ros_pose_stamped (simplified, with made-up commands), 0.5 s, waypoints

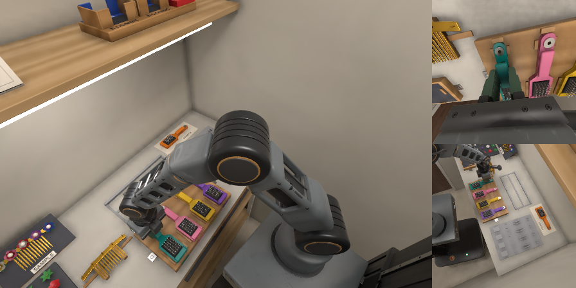R 420 268 70, 0 1 -100, 16 -99 0, 20. Base. Camera 89 321 759, 47 -49 -73, -71 -70 1
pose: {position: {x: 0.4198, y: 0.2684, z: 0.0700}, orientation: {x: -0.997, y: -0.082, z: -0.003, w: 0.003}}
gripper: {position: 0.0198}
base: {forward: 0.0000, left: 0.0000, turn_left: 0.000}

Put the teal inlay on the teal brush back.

pose: {position: {x: 0.4204, y: 0.2683, z: 0.0685}, orientation: {x: -0.997, y: -0.082, z: -0.003, w: 0.003}}
gripper: {position: 0.0000}
base: {forward: 0.0001, left: 0.0000, turn_left: -0.001}
